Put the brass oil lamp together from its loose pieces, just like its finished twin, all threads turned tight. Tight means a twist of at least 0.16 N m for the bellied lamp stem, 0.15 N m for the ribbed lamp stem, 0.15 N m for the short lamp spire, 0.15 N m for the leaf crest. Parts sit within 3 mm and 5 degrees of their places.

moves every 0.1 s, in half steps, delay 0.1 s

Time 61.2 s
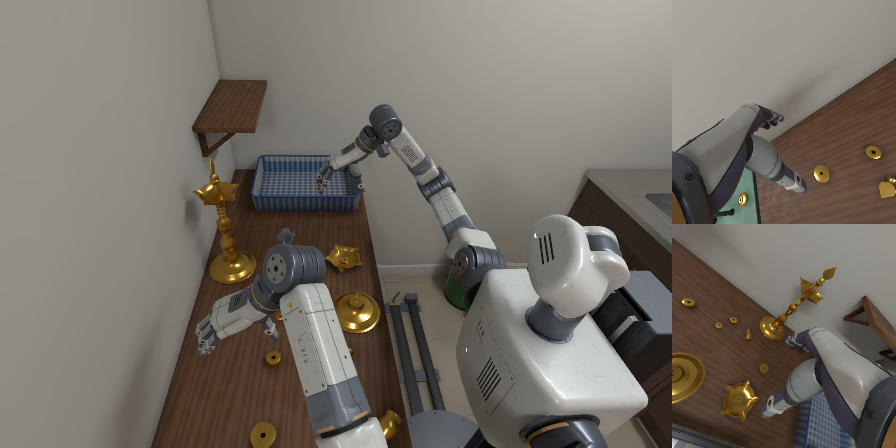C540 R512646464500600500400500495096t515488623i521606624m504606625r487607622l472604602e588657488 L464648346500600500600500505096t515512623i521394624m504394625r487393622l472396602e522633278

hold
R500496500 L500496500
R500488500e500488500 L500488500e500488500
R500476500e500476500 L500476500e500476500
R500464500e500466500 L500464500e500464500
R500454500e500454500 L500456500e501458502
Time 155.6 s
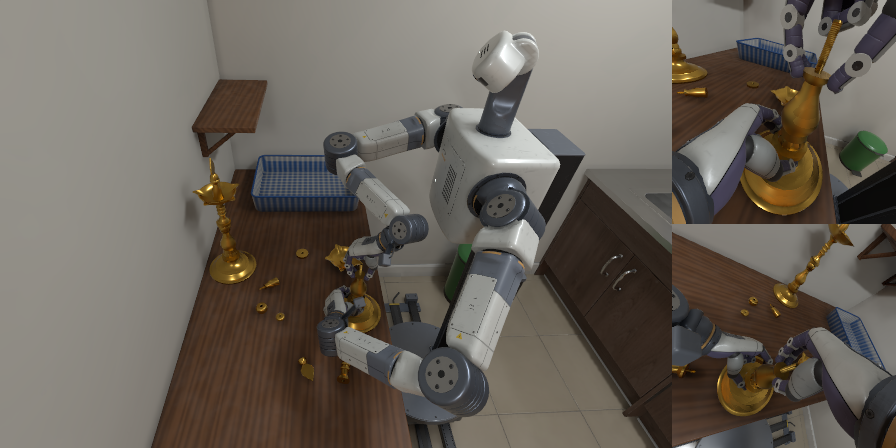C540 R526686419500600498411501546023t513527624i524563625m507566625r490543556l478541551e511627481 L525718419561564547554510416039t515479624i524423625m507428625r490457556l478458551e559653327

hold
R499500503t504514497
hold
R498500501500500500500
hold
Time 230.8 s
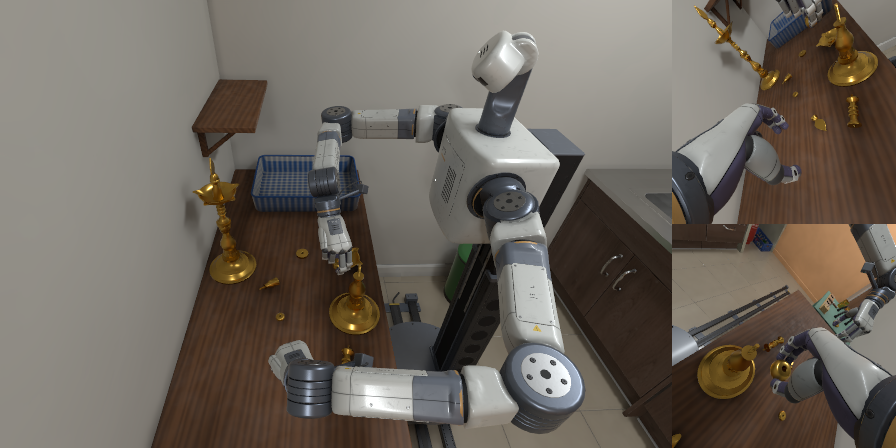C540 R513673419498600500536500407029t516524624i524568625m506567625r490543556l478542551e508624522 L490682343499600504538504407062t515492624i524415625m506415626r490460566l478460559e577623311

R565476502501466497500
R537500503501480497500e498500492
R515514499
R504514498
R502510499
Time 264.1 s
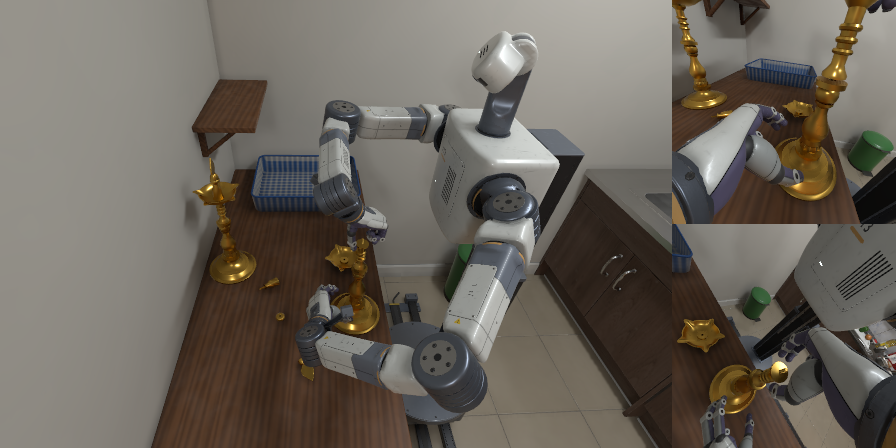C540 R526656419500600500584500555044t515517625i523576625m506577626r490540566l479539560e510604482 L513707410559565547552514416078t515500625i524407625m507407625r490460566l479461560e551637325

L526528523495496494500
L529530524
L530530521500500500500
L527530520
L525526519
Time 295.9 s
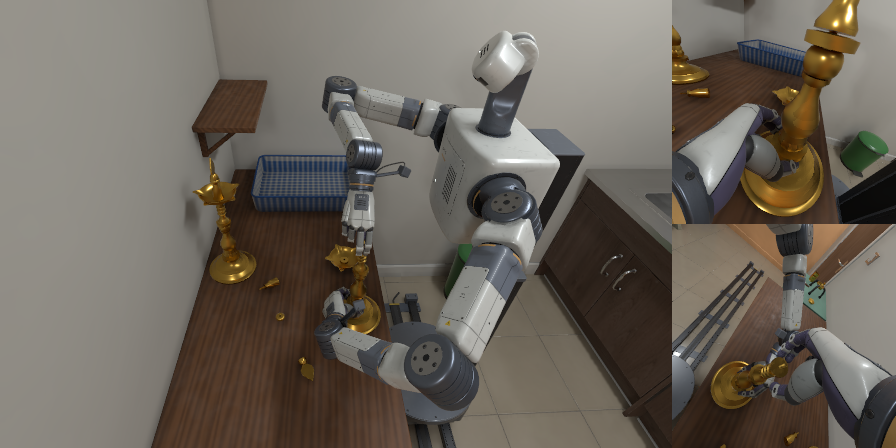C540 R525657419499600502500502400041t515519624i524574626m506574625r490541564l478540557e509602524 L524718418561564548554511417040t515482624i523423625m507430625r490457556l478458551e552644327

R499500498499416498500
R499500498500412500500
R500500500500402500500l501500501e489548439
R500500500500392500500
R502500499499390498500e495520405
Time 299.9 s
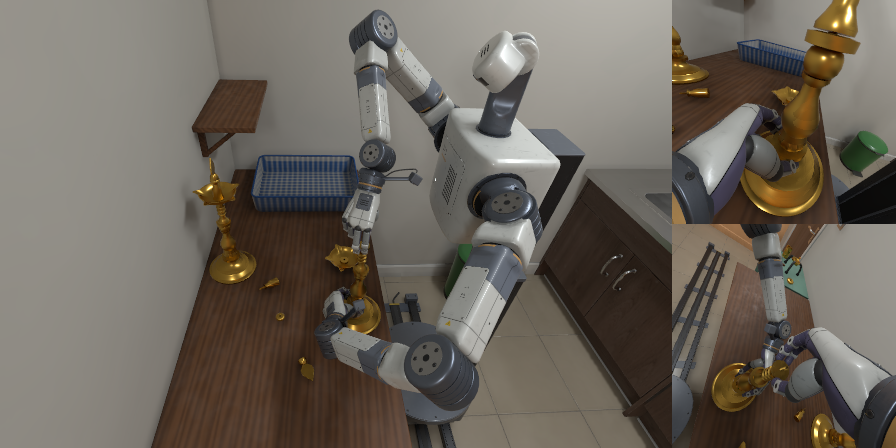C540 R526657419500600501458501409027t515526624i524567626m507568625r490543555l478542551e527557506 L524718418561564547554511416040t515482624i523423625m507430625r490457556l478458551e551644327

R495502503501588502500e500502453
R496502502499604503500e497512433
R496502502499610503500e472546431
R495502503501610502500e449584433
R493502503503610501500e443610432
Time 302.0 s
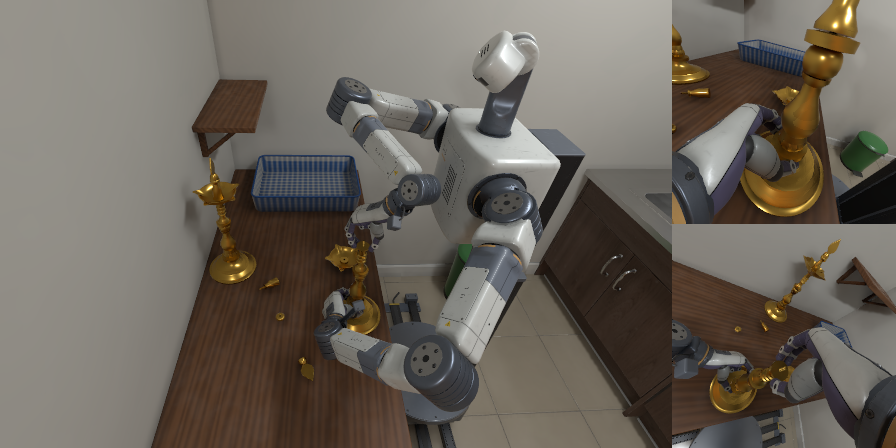C540 R525657418499600501408499538030t516523624i525568626m507568625r490543555l478542551e514589480 L524718418561564548554511417040t515482624i523423625m507430625r490457556l478458551e551644327

R498500505500422500500t499496500i500505500m500506500e481506562
R497500504500402500500m500504500e474522585
R499500503499392498500t499499500i500504500r500499502l500499501
R498500501499388498500m500501500r500497503l501497503
R498500501500388500500i499502500r500498506l500499504e494514613
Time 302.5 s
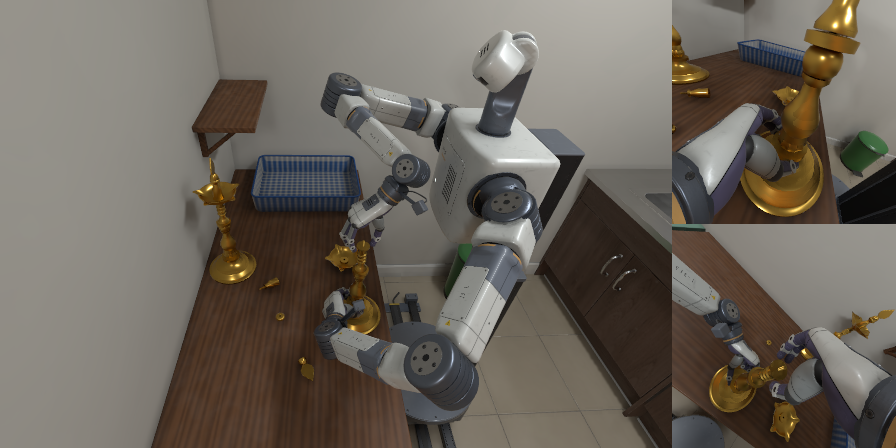C540 R525657419500600501410500456039t515520624i525574626m507573625r490541557l478540552e509592502 L524718418561564548554511416040t515482624i523423625m507430625r490457556l478458551e551644328

R498500501500392500500r500499504l501499503
R500500500500400500500t500499500r500500503l501500505
R500498500499406498500r500501504
R499498498499412498500l500500504
R497498499496418497500r500501503
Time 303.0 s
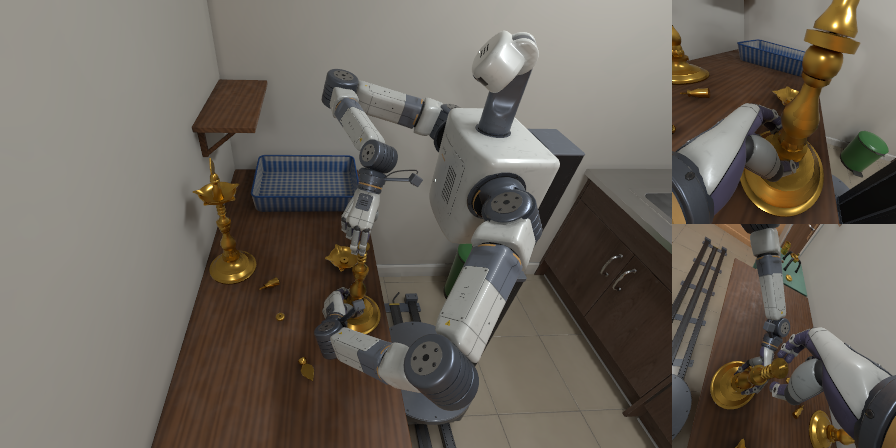C540 R525657419499600502477502403040t515519624i524574626m507574625r490541564l479539558e509597522 L524718418561564548554511417040t515482624i523423625m507430625r490457556l478458551e551644327

R497500499497420499500r500500502
R497500499499418498500e491556495
R499500498500414500500r500499501
R501500497500410500500
R500500500500402500500
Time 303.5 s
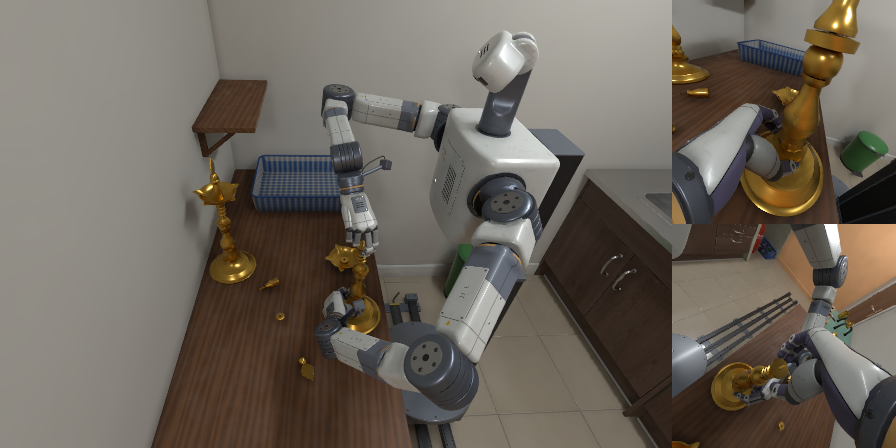C540 R525657419499600501549501413040t515519624i524574626m507574625r490540566l479539559e507610519 L524718418561564547554511416040t515482624i523423625m507430625r490457556l478458551e551644327

R502500499500392500500
R502500499500388500500e495526405
R502502499502388499500
R500500500502388499500e506486395
R500500500500390500500e511456402 Le495496503
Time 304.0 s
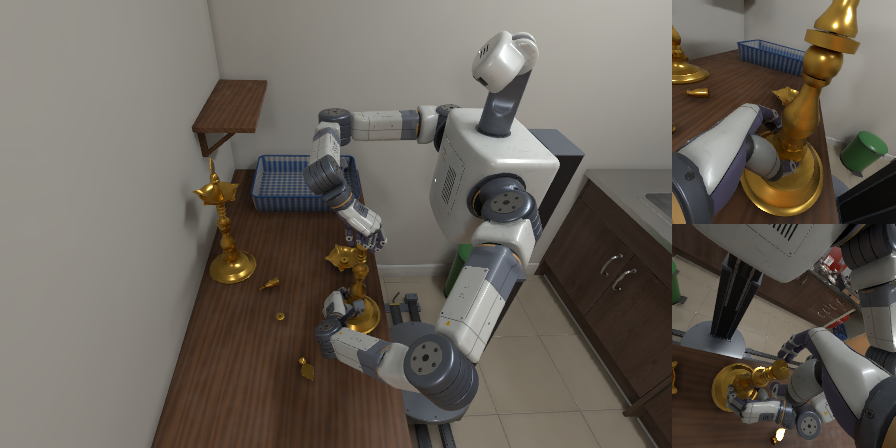C540 R525657419500600500600500492040t515519624i524574626m507574625r490540566l479539559e506616496 L524718418561564547554511416040t515482624i523423625m507430625r490457556l478458551e551644328

R500500500501390502500e517442406
R501500502501404502500e520446420
R500500500501442502500
hold
hold
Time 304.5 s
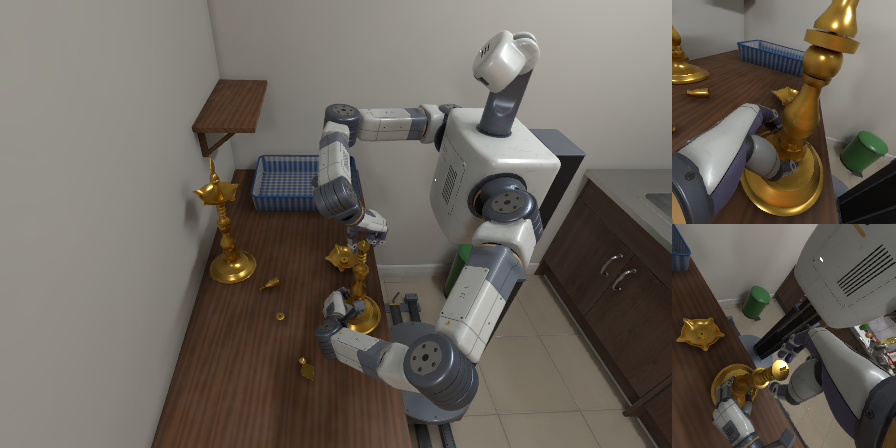C540 R526657418500600500584500554040t515519624i524574626m507574625r490540566l479539559e510606481 L524718418561564548554511416040t515482624i523423625m507430625r490457556l478458551e551644328

hold
Lt505467490i500517496
Rt500502500i500497500m499498500
R500500500500502500500t500505500i500494500m499496500
R499500503500504500500
R499500503500508500500t500504500i500494500m500496500
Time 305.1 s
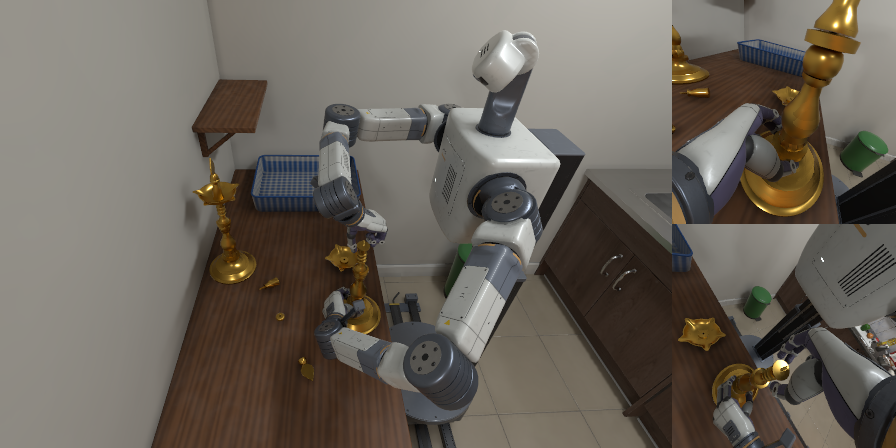C540 R525657418499600500584500554034t515522624i524571626m506571625r490540566l479539559e510606481 L524718418561564547554511416040t515482624i525423625m507430625r490457556l478458551e551644328

R501500502500512500500t500504500i500494500m500496500
R500500500500524500500t500504500i500494500m500501500
R498500501500542500500t500501500i500498500m501500500e492498530
R497500499500568500500t501506498i499497498m500498499r500500499l500500499
R497500499498590501500t502509498i499495498m500495499r500500497l501500497e486498577
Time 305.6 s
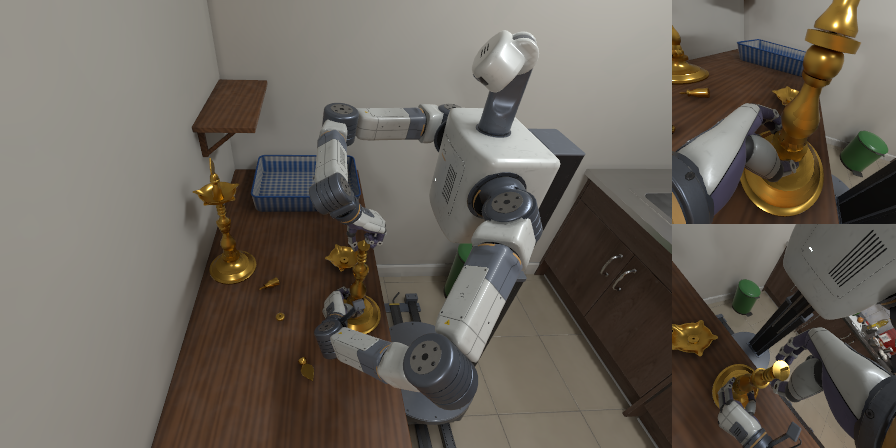C540 R525657419499600501595501532029t514525625i525567626m506570625r490540566l479539559e508607488 L524718418561564547554511416040t515481624i525423625m507430625r490457556l478458551e551644328

R497500499498606501500i498493498e488490596
R498500501498606501500t501509498i498492498m500495498r500500497
R497500499497588499500t500510498i498491498m500494498r500500497l500500498
R496500497497562499500l500500498e502482556
R495500498498544501500r500500497l500501498
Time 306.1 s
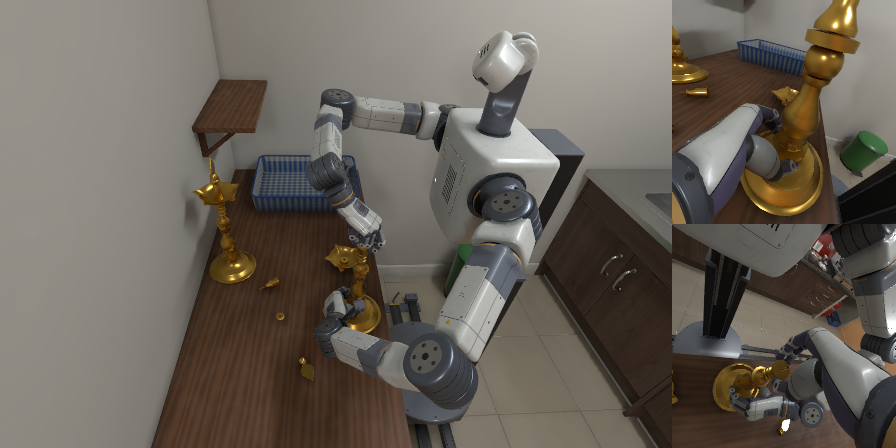C540 R525657419500600501587500451027t516527624i524568626m506569625r490540562l479539556e506604509 L524718419561564547554511416040t515481624i525423625m507430625r490457556l478458551e551644328

R495500498498538501500r500500497l501501498
R496500497498536501500l500501498
R495500498501536502500r500501497l500501498
R493500499501554502500e512454530
R493500499499578503500 Lt506468491i498518496m498516494
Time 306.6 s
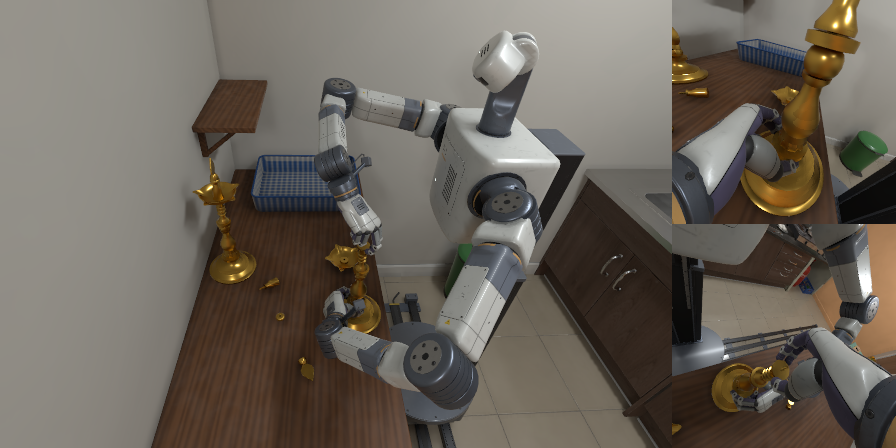C540 R526657419500600501565501424027t516526624i524568626m506569625r491540558l479541552e508597516 L524718419561564547554511416040t515481624i525423625m507429625r490457556l478458551e551644328

R494500501499584503500r499501499l500501499e532398525
R496500500498572501500
R493500499498562501500
R493500499499556503500r500502499e560374454
R494500501501552502500e569378439
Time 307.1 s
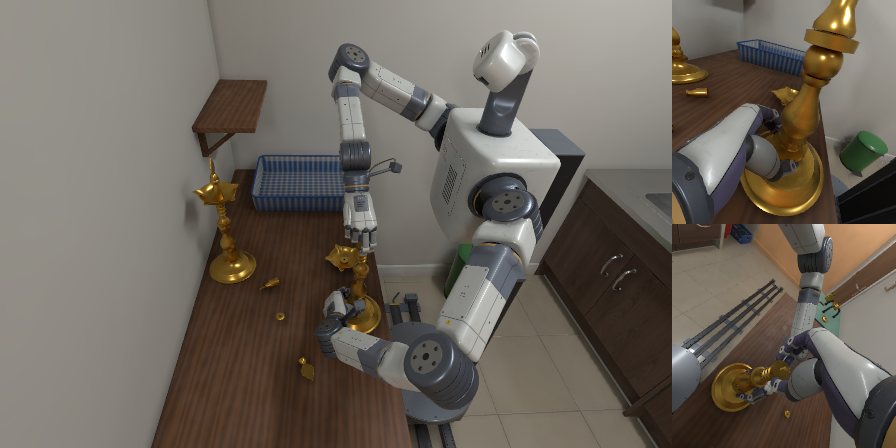C540 R525657419500600500505500400027t516526624i524567626m506568625r490542556l478542551e518570515 L525718418561564547554511416040t515481624i525423625m507430625r490457556l478458551e551644328

R496500502501548502500e552420451
R496502502501546502500e515480484
R493502503501546502500e485522505
R492500506501548502500e471540509
R492500506501564502500t499511497m500496499e477532489
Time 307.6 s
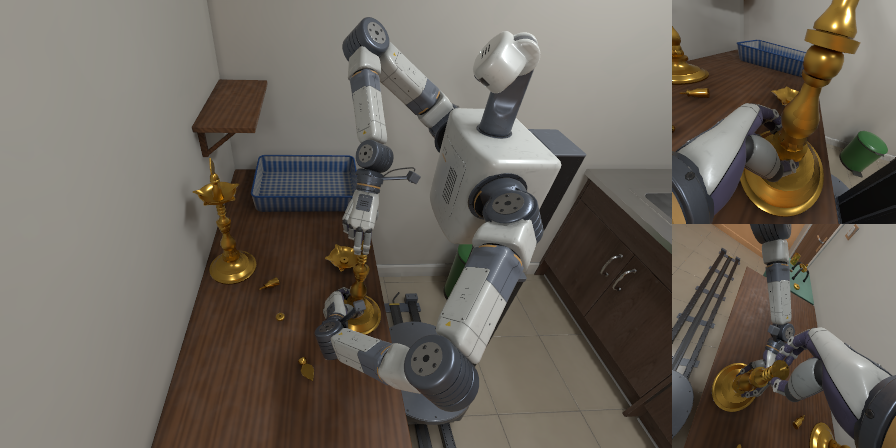C540 R526657418500600501463501407027t516526624i524567626m506568625r490543556l478542551e521565510 L524718418561564548554511416040t515481624i524423625m507430625r490457556l478458551e551644327

R493500503501584502500e492508455
R496502502502600504500e507490421
R498502501502606504500e506498409
R496502502499608503500e484544415
R495502503499608503500e460592424
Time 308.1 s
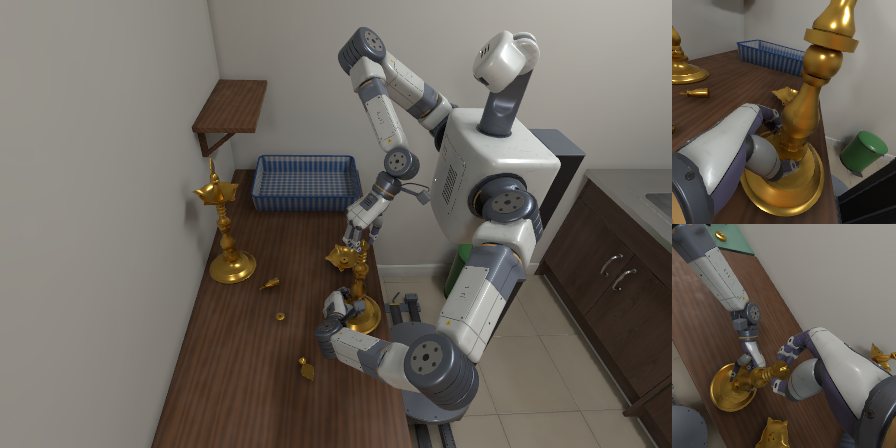C540 R526657419500600501407500462027t515526624i524567626m506568625r490543556l478542551e520569493 L524718418561564548554511416040t516481624i524423625m506430625r490457556l478458551e551644328

R495502504500610500500e453624429
R496502506502610499500e471610430
R498500505503582501500
R500500504504540503500
hold
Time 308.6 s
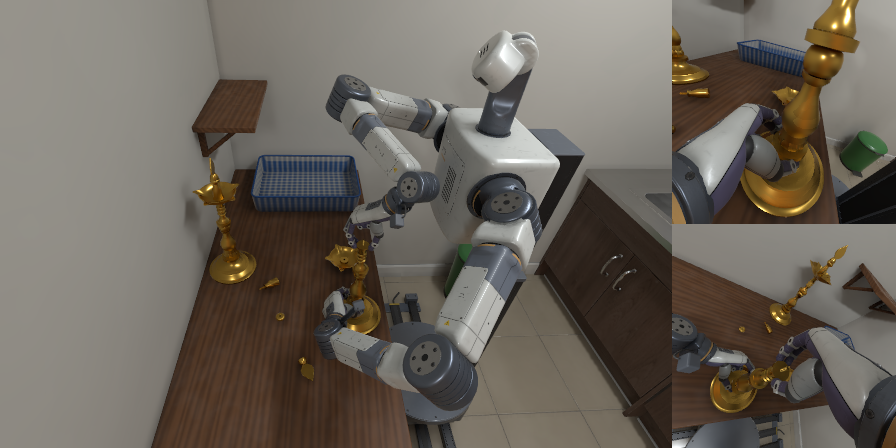C540 R525657418500600500410499544027t515525624i524566625m506568625r490543556l478542551e514589479 L524718418561564548554511416040t516481624i524423625m506430625r490457556l478458551e551644328

R499500507500500500500
R500500504500500500500
R499500503
hold
hold
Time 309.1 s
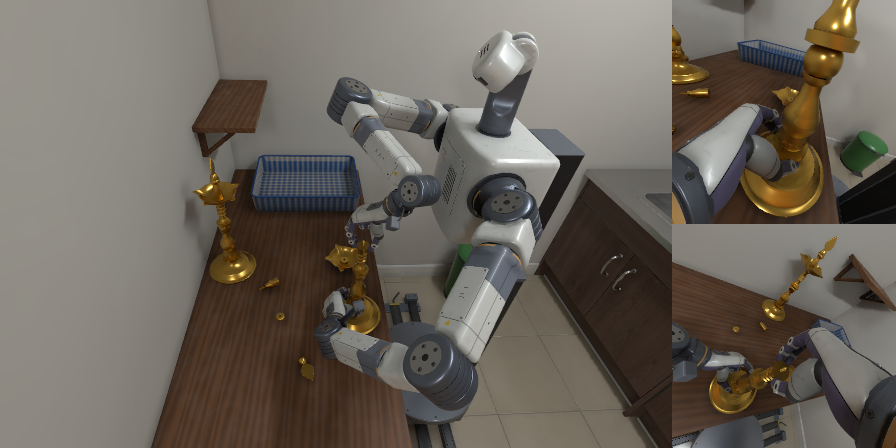C540 R525657418499600501411499546027t515525624i524566625m506568625r490543556l478542551e514589478 L524718418561564548554511416040t516482624i524423625m506430625r490457556l478458551e551644328

hold
hold
R499500507500496500500t500508498i499496499m500498499
R499500507500488500500t500502500i500499500m500499500
R498500505500470500500t500498500i500502500m500502500
R498500505499450498500t499497500i500504500m500504500
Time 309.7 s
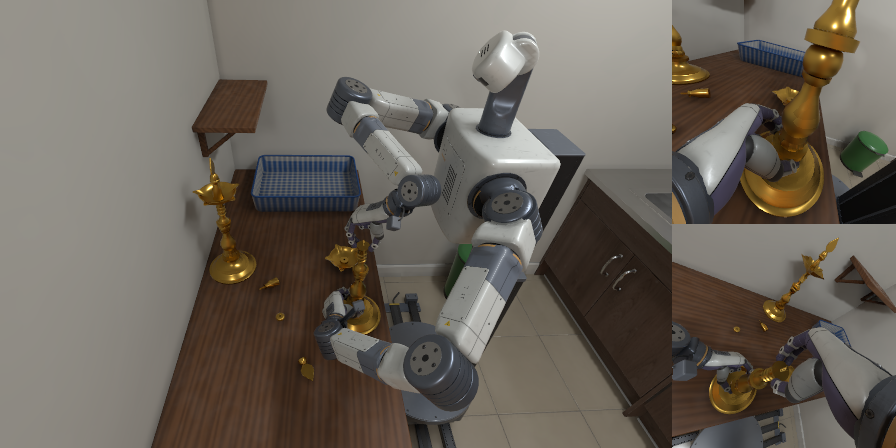C540 R525657419499600501409499541029t516524624i524567626m506568625r490543556l478542551e514588480 L524718418560564548554511416040t516482624i524423625m506430625r490457556l478458551e551644328

R498500505501424497500t499496500i500508500m500506500r500499501l500500501e478516561
R497500504500400500500t499496500r500498504l500498503e470536587 Lt506467490i498518496m499515495
R497502504500390500500t500498500i500504500r500499503l501497504e469548608
R497500504499388498500r500499506l500499504
R498500501499388498500l500500502
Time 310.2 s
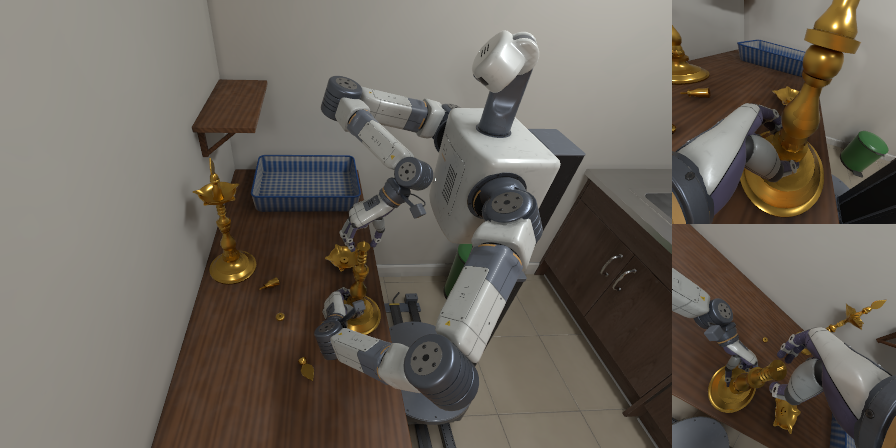C540 R525657419500600501406500466041t515519624i524575626m506574625r490541559l478540554e508596502 L524718418560564548554511417040t516482624i524424625m506430625r490457556l478458551e551644328

R500500500498390501500m500501500r500500502l500500502
R500500500498396501500r500500502
R498500501499404498500r500500502l500500502
R498498501499410498500
R497498499499414498500r500500502l500500502
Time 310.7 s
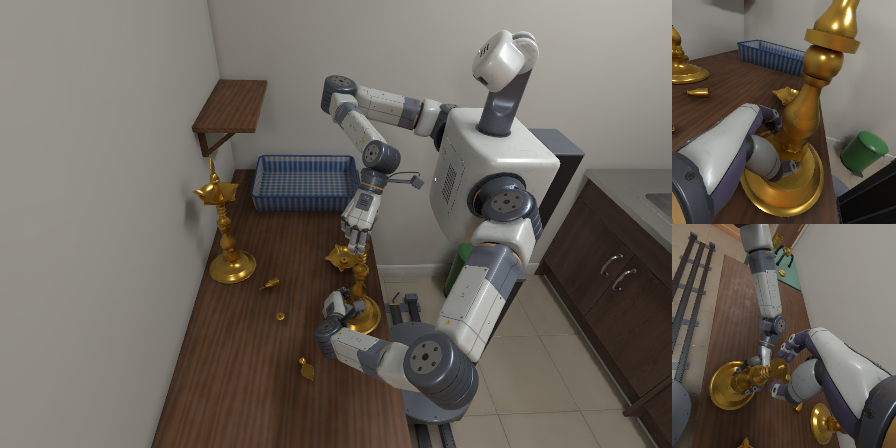C540 R525657419499600502471501404041t515519624i524575626m506575625r490541564l478540557e508601522 L524718418560564548554511417040t516482624i524423625m506430625r490457556l478458551e551644328

R499498498499418498500l501500501
R499500498499418498500r500499501e495530494
R499500498499416498500r500499501l501499501
R499500498499410498500e490544460 Le497496499
R502500499500402500500
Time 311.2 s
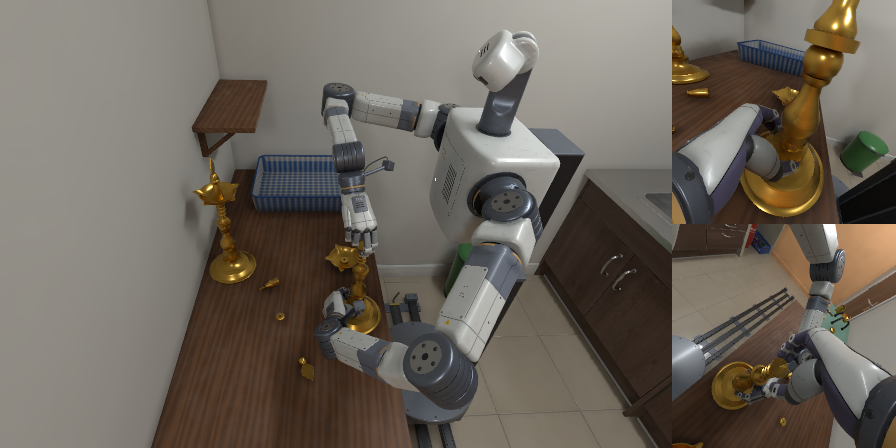C540 R525657419500600501544501410041t515519624i524575626m506575625r490540566l479539559e507610519 L524718418561564548554511417040t515482624i524423625m506430625r490457556l478458551e551644328

R502500499500394500500
R502500499500390500500e496526407
R501500497500390500500
R502500499500390500500e506484400
R503502501502390499500e511460402 Le496500500
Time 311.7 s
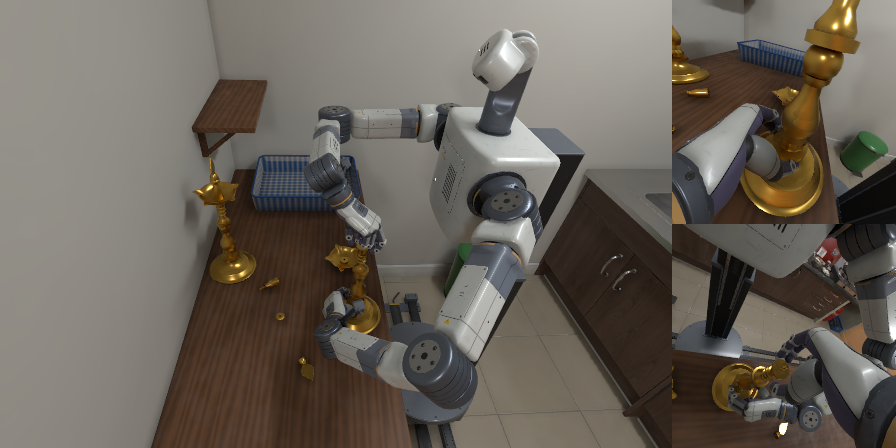C540 R525657418500600500599500484041t515519624i524575626m506575625r490540566l479539560e506615496 L524718418561564548554511417040t515482624i524423625m506430625r490457556l478458551e551643328

R500500500503390501500e519448409
R498500501501406502500e520450424
R498500501501448502500
R499500503
hold
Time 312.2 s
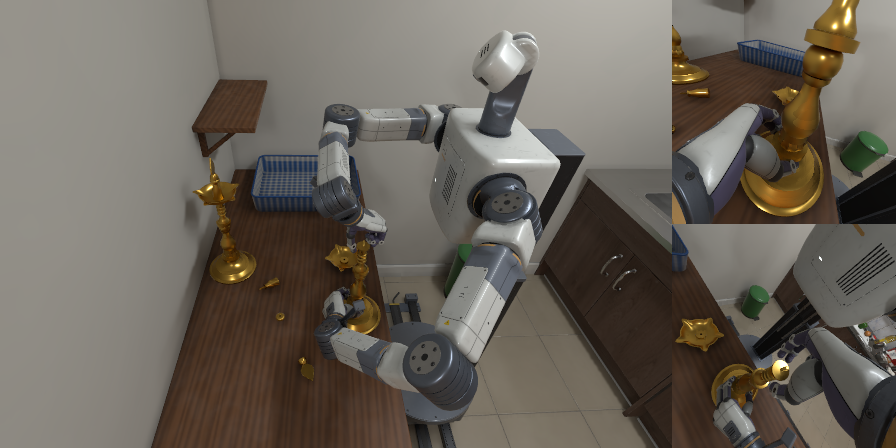C540 R525657418500600500584500554041t515519624i524575626m506575625r490540566l479539560e510606481 L524718418561564548554511417040t515482624i524423625m506430625r490457556l478458551e551643328

hold
hold
R500500500500502500500t500504500i500495500m500497500
R500500500500504500500t500505500i500494500m500496500
R500500500500508500500t500505500i500494500m500496500e500492504
R501500502500516500500t500504500i500494500m500496500
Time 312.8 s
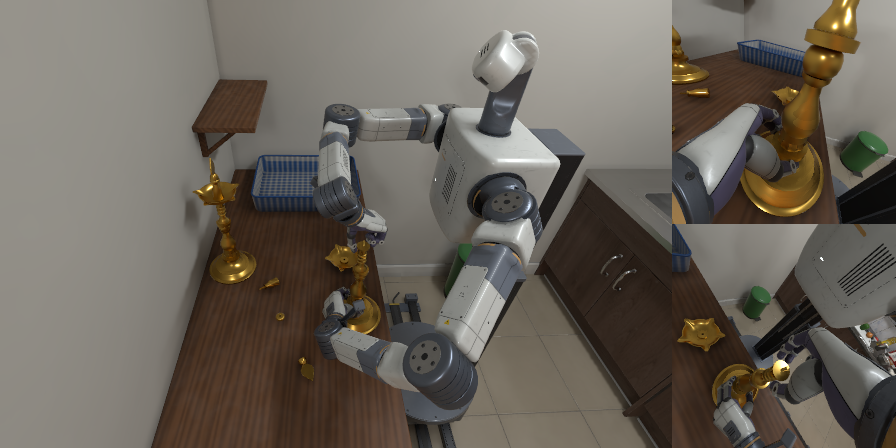C540 R525657418499600501585500553033t515523624i524570626m506572625r490540566l479539560e510606482 L524718418561564548554511416040t515482624i524423625m506430625r490457556l478458551e551643328

R501500502500532500500t500504500i500494500m500496500
R500500500500550500500t500499500i499499499m500496500
R498500501498574501500t500501500i499497499m500499500e486502560
R498500501498596501500t501512497i498492498m500495498r500500498l500500499e485492582
R496500502498608501500t502524493i498486496m499490496r500500497l500500497
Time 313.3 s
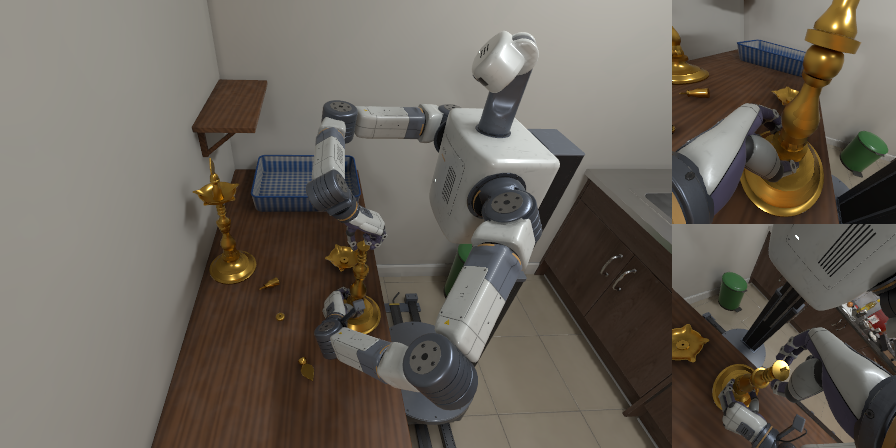C540 R526657419499600501598501520030t515524625i524568626m506569625r490540566l479539560e508606489 L524718418561564548554511416040t515482624i524423625m506430625r490457556l478458551e551644328

R496500500498610501500t503529490i498482495m499486495l501500497e496482604
R496500500498610501500m499486495r500500497
R495500498498610501500i497482494r500500497l501501497e511450585
R495500498498606501500
R494500501498602501500r500500497e530400545 Li497519496
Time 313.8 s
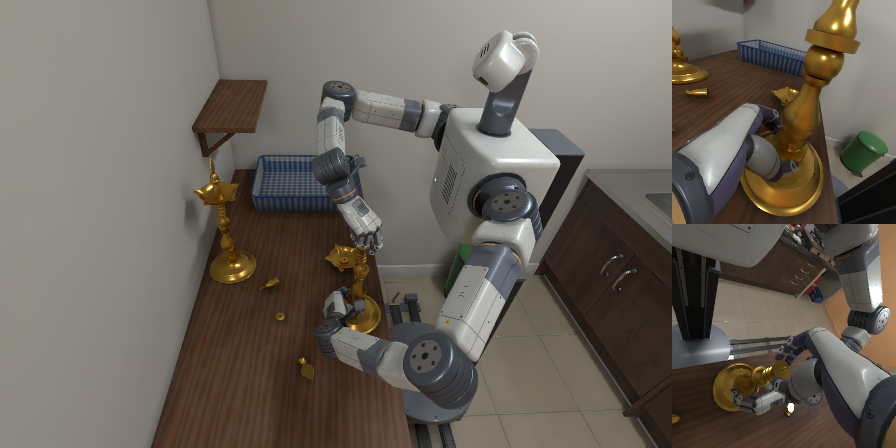C540 R526657419499600502572502430025t515527624i525566626m506568625r490540562l479539556e507600513 L524718419561564548554511416040t515482624i524423625m506430625r490457556l478458551e551644328

R496500500498586501500t503528490r500500497l500500498
R494500501499568503500
R493500499499558503500e555378466
R493500499499556503500t505528490r500501498l500501498
R494500501499540503500
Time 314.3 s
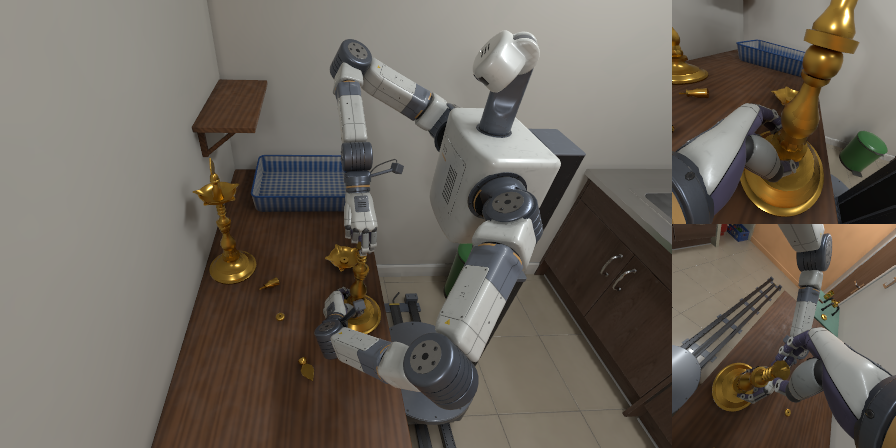C540 R526657419500600501503501400025t512527624i525565625m506568625r491540558l479540553e521565512 L524718418561564547554511416040t515481624i523423625m506430625r490457556l478458551e551643328

R494500501501522502500
R496500500500498500500t509528490r499501499l500501499 L498500501500500500500
hold
R493500503
Rr500502499
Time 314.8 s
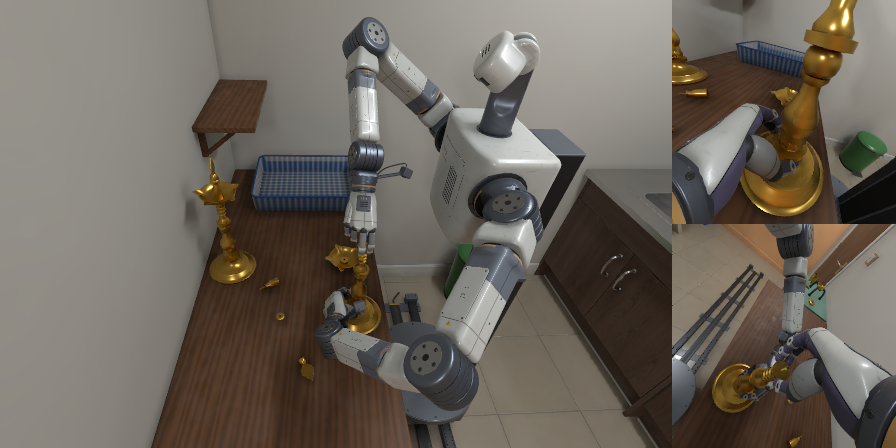C540 R526657419501600500493500400025t512527624i525565625m506568625r490541556l478541551e524562510 L524718419561564548553512416040t515481624i523423625m506430625r490457556l478458551e551644328

hold
hold
R496500500500508500500e510486489
R494500501500518500500t509529490e520474482
R494500501501524502500e520476482
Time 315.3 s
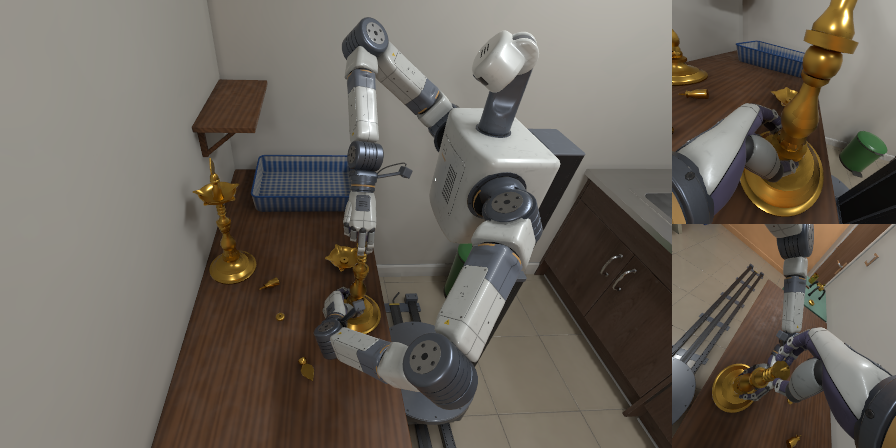C540 R526657419501600500490500400025t512526624i525565625m506568625r490543556l478542551e525559508 L524718419561564548553512416040t515481624i523423625m506430625r490457556l478458551e551644328

R496500500501524502500e506494493 L497500499
R498500501500500500500 L498500501500500500500
hold
hold
hold
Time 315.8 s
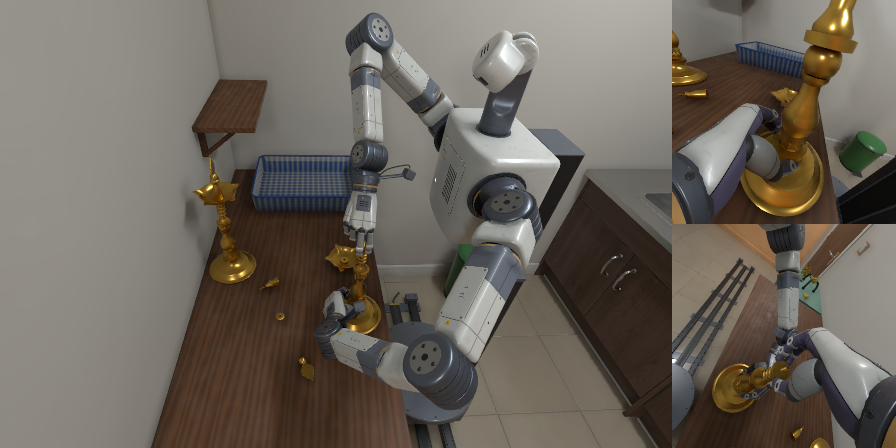C540 R526657419500600500485500401025t513526624i525565625m506568625r490543556l478542551e526558507 L524718418561564548553513416040t515481624i523423625m506430625r490457556l478458551e551644328

hold
R496500502500502500500t509529489i496482494
R496500502500510500500e495506504
R495500503500518500500e488516512
R492500502500524500500e480526518
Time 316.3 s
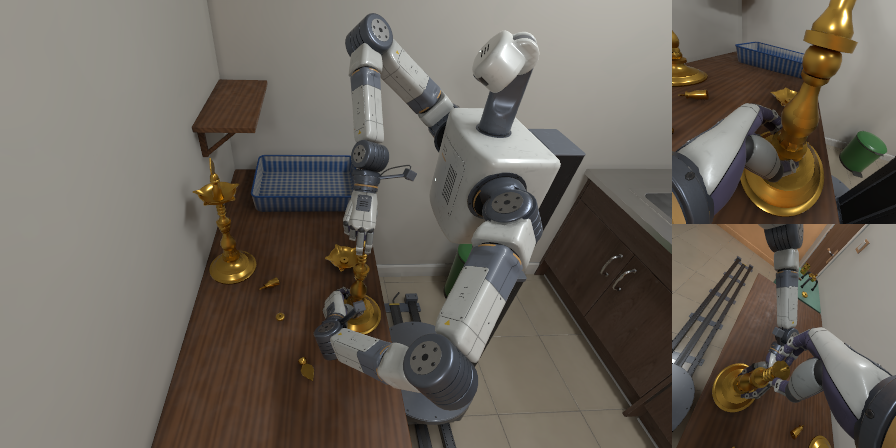C540 R526657419500600500479500402025t514526624i524566626m506568625r490543556l478542551e525560508 L525718418561564548553513416040t515481624i523423625m506430625r490457556l478458551e551644328

R498500501500498500500e501498497 L498500501500500500500
Re511484490
hold
hold
hold
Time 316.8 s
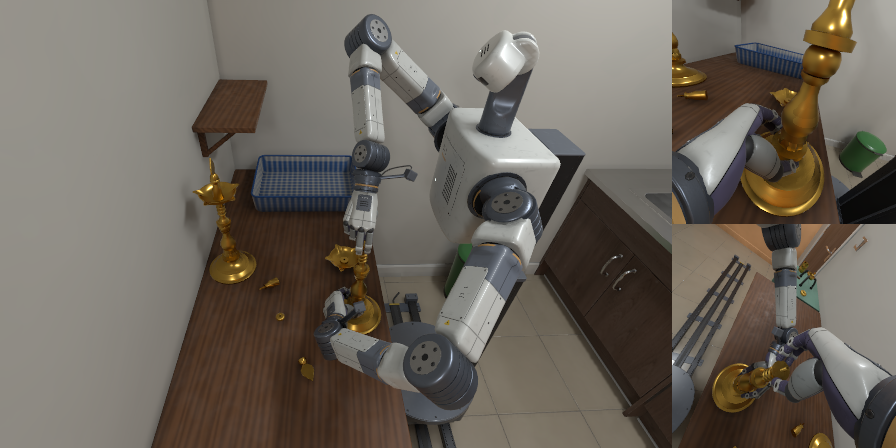C540 R526657419500600500480500402026t515526624i524566626m505567625r490543556l478542551e525559508 L525718418561563548552514416040t515481624i523423625m506430625r490457556l478458551e551644328

Rt506524492i498485495m500490496 Lt505474494i499516497m499512496
Rt502509498i499494499m500496499 Lt502490498i500506499m500505498
Rt500499500i500501500m500501500 Lt500501500i500499500m500499500
Rt500497500i499503500m500503500 Lt500503500i500497500m500497500
Rt500496500i499505500m500505500 Lt500504500i499495500m500494500
Rt500493499i499510499m500509500r500499502l500499501 Lt500510500i500488500m500485500r500501502l500501501
Rm500506500r500498506l500498505 Lt500510500i500492500r500502506l501502505
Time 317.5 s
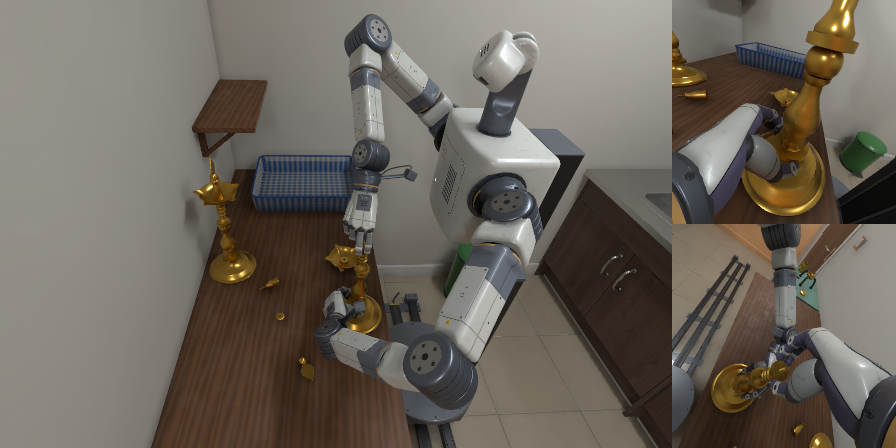C540 R526657419500600500480500402034t515521624i524570626m506571625r490543556l478542551e525559508 L524718418561564548553513416049t515486624i523418625m506426625r490457556l478458551e551644328

Rt500497500i500504500m501503500r500499505l500499504 Lt500506500i501498500r500502504l500502504
Rr500499503l501499506 Lt500501500i501503500r500501507l501502506
Rt500501501r500498503 Lt500498500r500501505
Rr500498504l501499504 Lr500501505l501500504
Rr500499503l500500502 Lr500500502l500500502
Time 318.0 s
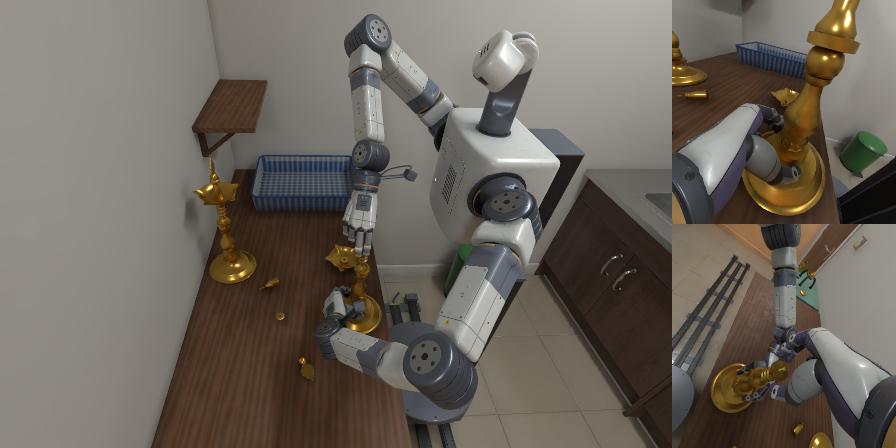C540 R526657419500600500480500402043t515517624i523576626m506575625r490540562l479539558e525559508 L524718418561564548553513416063t515492624i524414626m506414625r490459564l479461558e551644328

Rr500500502 Lr500500501
R500498500r500501501l500500501e498504505
R500492500r500501501e494508511
R500476500r500501501e494510525
R499458503e494512538 L496500497
